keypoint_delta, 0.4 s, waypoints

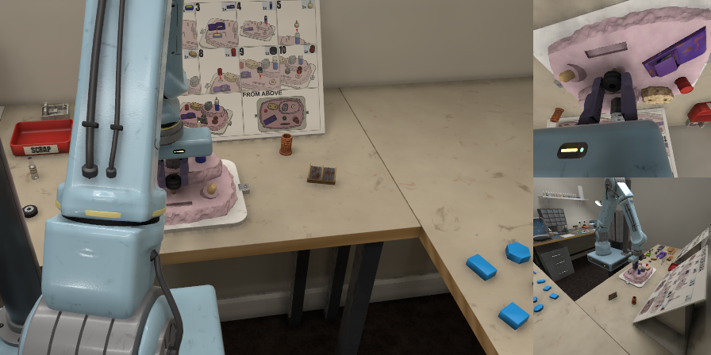R -144 571 723, 0 100 0, -98 0 -18, 25. Camera 631, 3 61 79, 100 -4 0

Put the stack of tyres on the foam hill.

R499509499496501500506501502
